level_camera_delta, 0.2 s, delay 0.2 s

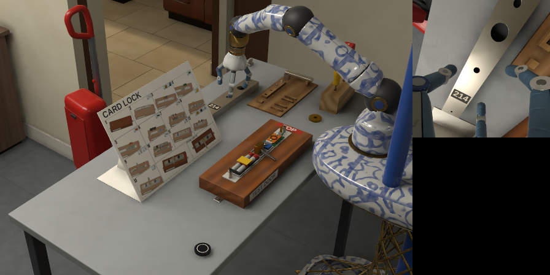R 100 1072 1912, -8 100 5, 79 10 -61, 91, tips 0 -54 147, 46 27 147, -46 27 146. Base. Camera 1151, 0 56 83, 100 0 0

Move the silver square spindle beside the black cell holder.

R523465424499484499466t500517491i484490488m516491488 B500500500
